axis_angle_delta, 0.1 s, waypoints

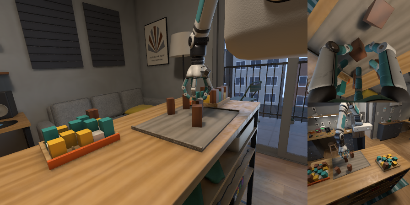R 574 -281 118, 4 1 -100, 99 13 4, 62, tips 0 -39 146, 36 -12 146, 23 31 146, -23 31 147, -37 -12 147. Base. Camera 122 285 257, 81 -55 -22, -58 -81 -8

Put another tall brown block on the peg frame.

position: 0.0 0.0 -0.7; gripper: 5.9; thumb: 0.0 0.2 0.0; index: -0.3 0.1 0.0; middle: -0.1 -0.2 0.0; ring: 0.2 -0.2 0.0; little: 0.4 0.2 0.0
base: 0.0 0.0 0.0
